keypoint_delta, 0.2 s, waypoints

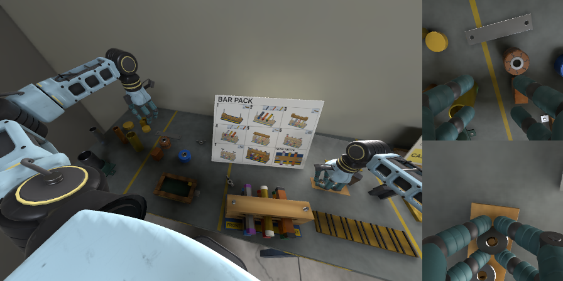R 461 560 245, 1 100 0, 10 0 100, 1, tips 19 -8 129, 19 9 129, -19 9 129, -19 -10 130. L -278 398 473, 0 100 0, 88 0 -48, 38, tips 19 27 131, 19 -26 131, -19 -27 131, -19 27 132. Base. Head 29 50. Camera 579, 0 76 65, 100 0 0

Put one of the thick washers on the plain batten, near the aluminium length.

R499464499500499505499499496t499507497i500488495m500488495r500512495 L500500500504500498496500502t500500500i500500500m500500500r500500500 B500500500
